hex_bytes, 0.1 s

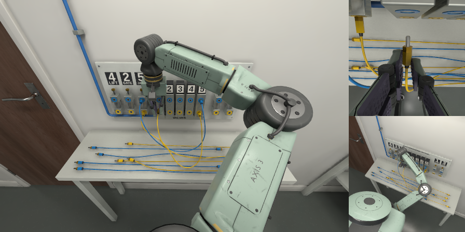R -70 326 456, 1 99 12, 100 -1 0, 11. Base. Head 0 38. Camera 560, 0 61 79, 100 0 0

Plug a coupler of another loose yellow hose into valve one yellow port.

8248038808027F5807FFF800800800800800
